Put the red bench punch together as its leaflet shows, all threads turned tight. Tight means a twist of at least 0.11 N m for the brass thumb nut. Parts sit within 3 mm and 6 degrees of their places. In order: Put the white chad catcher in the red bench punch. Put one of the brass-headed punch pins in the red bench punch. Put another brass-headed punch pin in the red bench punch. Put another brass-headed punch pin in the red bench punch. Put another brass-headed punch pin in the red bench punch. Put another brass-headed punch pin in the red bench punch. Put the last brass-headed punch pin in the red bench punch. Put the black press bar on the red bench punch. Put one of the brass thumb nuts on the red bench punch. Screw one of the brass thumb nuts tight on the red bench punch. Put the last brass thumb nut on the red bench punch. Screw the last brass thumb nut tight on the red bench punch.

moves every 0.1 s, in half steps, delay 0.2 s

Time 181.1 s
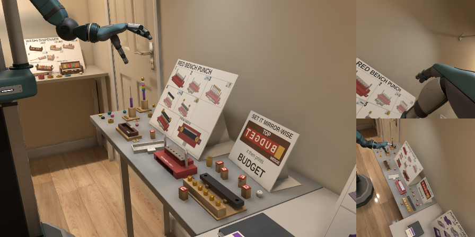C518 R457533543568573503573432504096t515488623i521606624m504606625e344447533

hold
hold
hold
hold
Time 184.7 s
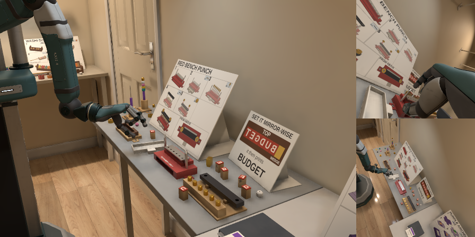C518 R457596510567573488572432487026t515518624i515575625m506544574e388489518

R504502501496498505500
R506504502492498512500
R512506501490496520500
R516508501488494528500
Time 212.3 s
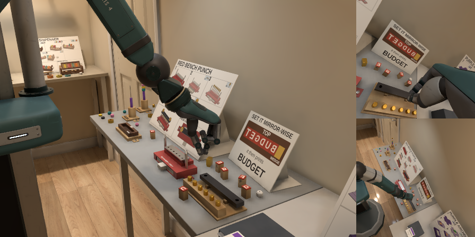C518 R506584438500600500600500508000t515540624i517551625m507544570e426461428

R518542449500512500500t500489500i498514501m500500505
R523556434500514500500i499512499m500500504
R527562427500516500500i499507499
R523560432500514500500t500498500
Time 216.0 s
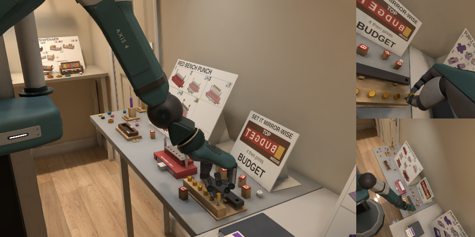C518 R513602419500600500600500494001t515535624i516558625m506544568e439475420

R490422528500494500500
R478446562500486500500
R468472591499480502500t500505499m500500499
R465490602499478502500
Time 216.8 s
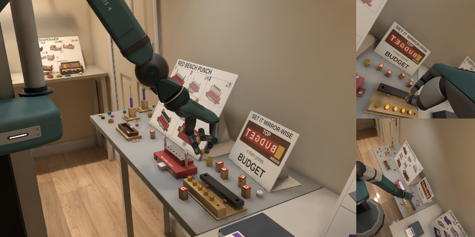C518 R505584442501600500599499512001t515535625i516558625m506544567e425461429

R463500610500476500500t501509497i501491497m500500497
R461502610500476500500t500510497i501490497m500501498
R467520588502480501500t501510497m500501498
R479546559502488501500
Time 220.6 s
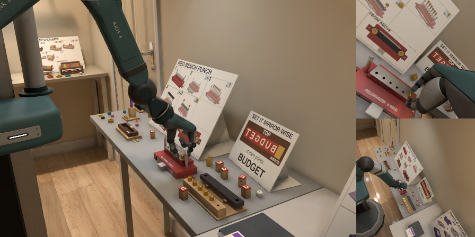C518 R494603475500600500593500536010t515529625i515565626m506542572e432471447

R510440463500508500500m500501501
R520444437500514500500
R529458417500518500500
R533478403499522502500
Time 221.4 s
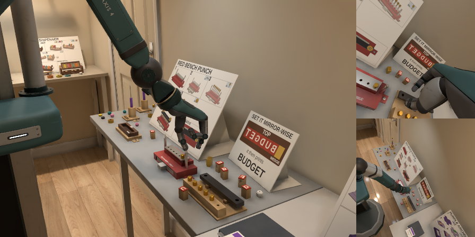C518 R501588453500600500598500519010t515529625i515565626m507543574e426462435

R531532403500520500500
R525552418499516498500
R519564439499512498500
R510558463
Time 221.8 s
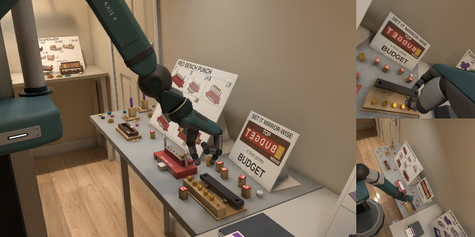C518 R508591434499600500600501504010t515529625i515565626m507543574e431465426

R505544481
R500524492
R499508498500500500500
hold
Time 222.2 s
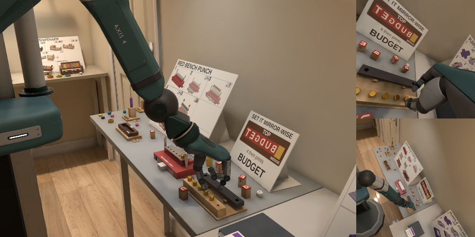C518 R511603425500600500600500499010t515529625i515564626m507543574e438473423

hold
R500508500
R498516499
R498520499
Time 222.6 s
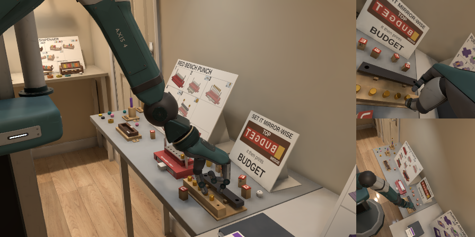C518 R511604425500600500600500499010t515529625i515565626m507543574e439474422

R500516500
R500510500
hold
hold
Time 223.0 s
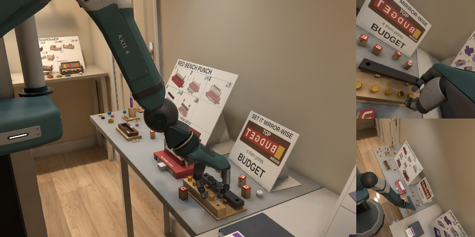C518 R511608425500600500600500499010t515529625i515565626m507543574e441477422

Rt500506500i500494500
hold
Rt500506500i500493500
Rt500506500i501493500
Rt500501500
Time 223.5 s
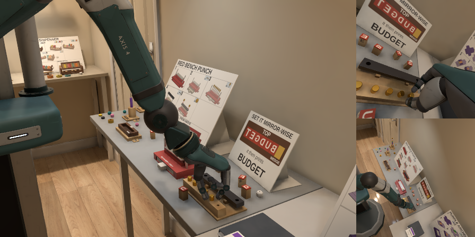C518 R511608425500600500600500499004t515532625i515561626m507543574e441477422

Rt501505498i501494498
Rt501509497i501491496m500500498
Rt502513495i502490495m500500497
Rt501512496m500500497
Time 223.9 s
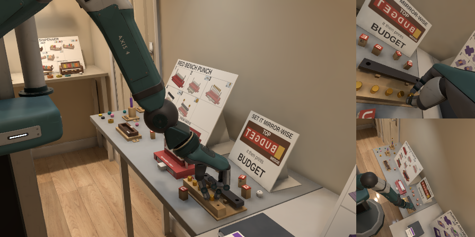C518 R511608425500600500600500499002t515533625i516557627m507543574e441477422

Rt501512496i502489496m500500497
Ri502488496m500500497
Rm500500497
hold
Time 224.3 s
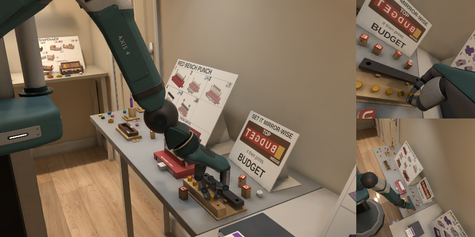C518 R510608425500600500600500499000t515536624i516557625m507543571e441477422

R500496500m500500497
R500482500
R498466499
R498452501t501511497m500500497
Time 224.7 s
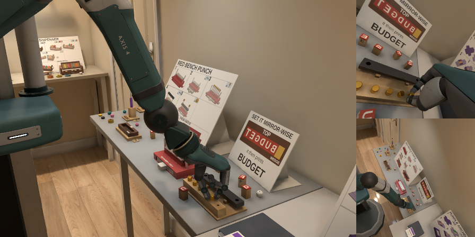C518 R511607425500600500600500499000t515536624i516557626m507544567e441477422

R498442506
R494430523500496500500
R484424541500492500500m500501499
R475432566500486500500
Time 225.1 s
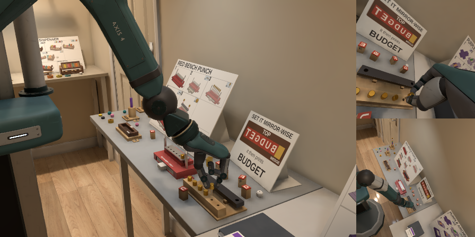C518 R510599425500600500600500499000t515535624i516557626m507544564e436471423

R469452587499482502500
R466474600499478502500
R464490606500478500500
R463500608500476500500
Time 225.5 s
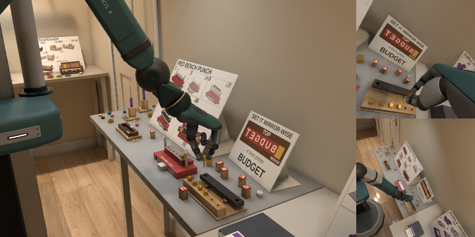C518 R506585437500600500600500508000t515535624i516557626m507545563e426461428

R463502610500476500500
R463508610502476501500
R462516606502478501500
R468532593502480501500
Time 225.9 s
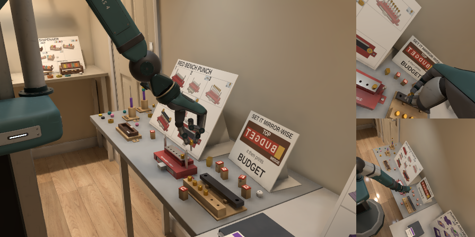C518 R499584458500600499597500525000t515535624i516557626m507545563e423459436

R476546572500484500500
R484548543
R490538520502496501500
R495520509
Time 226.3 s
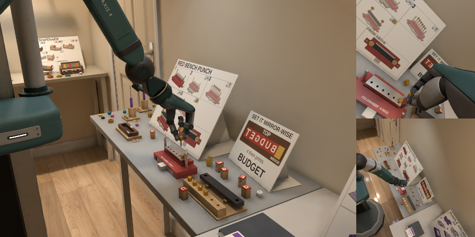C518 R493590476500600499593500538000t515535624i516557626m507545563e424463445

R499508504
hold
hold
R499504502
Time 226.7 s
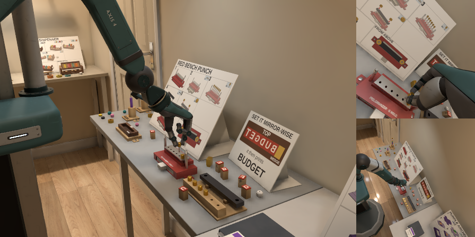C518 R491595479500600500592500539000t515535624i516557626m507545563e427466447

R501510502
R502512501
R500512500
R498512499
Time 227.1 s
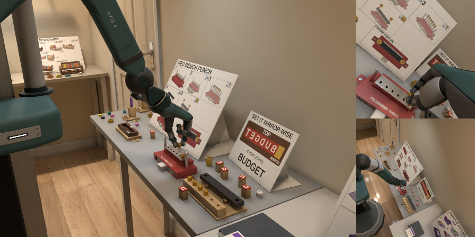C518 R492597479500600500592500539000t515535624i516557626m507545563e427467448

R498512499
hold
hold
R500498500
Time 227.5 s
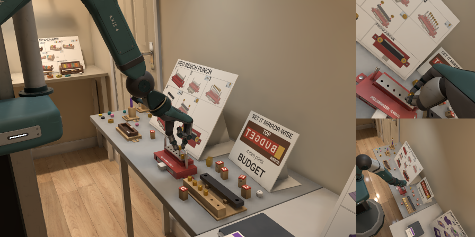C518 R492599479500600500592500539000t515535624i516557626m507545563e429468448

R500490500
R500484500
R499482498
R498488499
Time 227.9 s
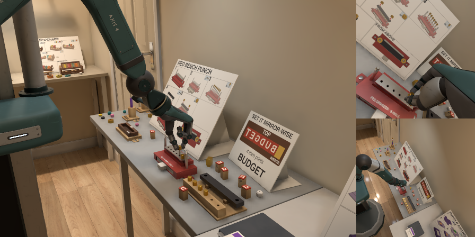C518 R492598479500600500592500539000t515535624i516557626m507545563e428468448

R500494500
hold
hold
R502504499
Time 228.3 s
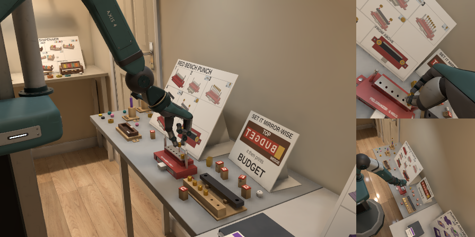C518 R492596479500600500592500539000t515535624i516557626m507545563e427466447

R504510499
R502514501
R500514500
R498512499
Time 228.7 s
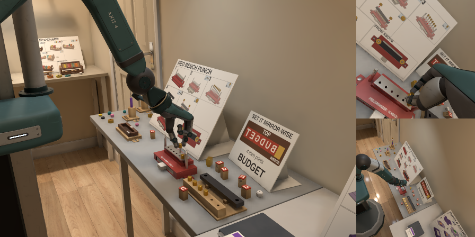C518 R492597479500600500592500539000t515535624i516557626m507545563e428467448

R501512498
R500508500
hold
hold
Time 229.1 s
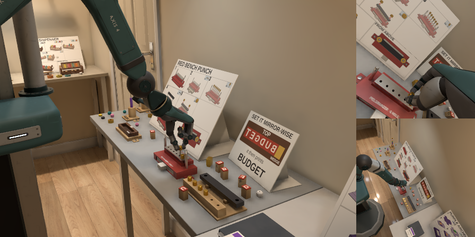C518 R492599479500600500592500539000t515535624i516557626m507545563e429468448

hold
R499498498
R499490498
R500484500
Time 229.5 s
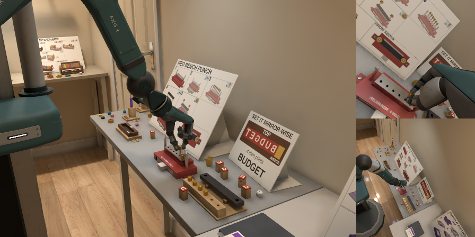C518 R492599479500600500592500539000t515535624i516557626m507545563e429469448

R500482500
R500488500
hold
hold
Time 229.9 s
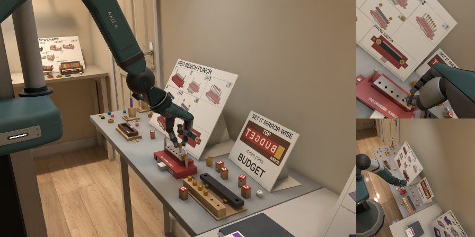C518 R492596479500600500592500539000t515535624i516557626m507545563e427467448

R498504499
R498510499
R500514500
R500514500
R500512500
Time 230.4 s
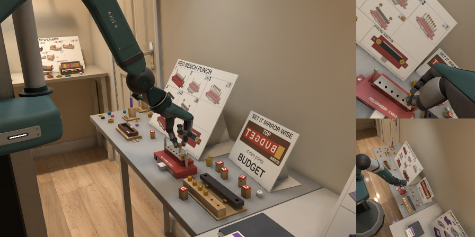C518 R492597479500600500592500539000t515535624i516557626m507545563e428467448

R498510499
R498508499
hold
hold
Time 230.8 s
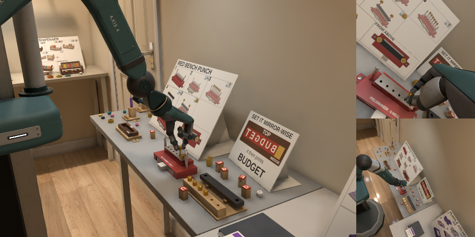C518 R492599479500600500592500539000t515535624i516557626m507545563e429468448

R501498498
R501490498
R500484500
R498482499t502512496
